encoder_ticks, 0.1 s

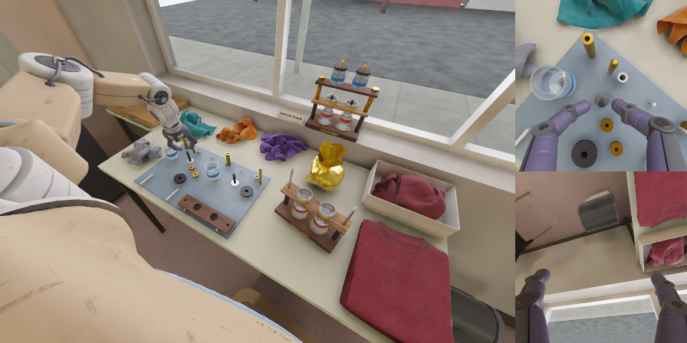R joints -26 133 37 103 -67 16 61, 460 -430 371, 40 -10 -91, 26 97 0, 126, tips 0 -74 146, 0 74 147. L joints 96 68 -124 69 -50 -4 -128, 411 652 91, 23 25 -94, 74 -67 0, 26, tips 0 21 146, 0 -21 147. Torso joints 437. Base. Head 36 48. Camera 91 47 626, 54 39 -74, 59 -81 0
1757,3564,2469,3219,1287,2228,2745,126,0,-74,146,0,74,147,3145,2824,641,2831,1484,2005,590,26,0,21,146,0,-21,147,437,0,0,2048,2457,2594

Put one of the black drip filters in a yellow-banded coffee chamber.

1757,3564,2469,3219,1287,2228,2745,126,0,-74,146,0,74,147,3145,2823,642,2835,1482,2002,594,25,0,21,146,0,-20,146,437,0,0,2048,2456,2594
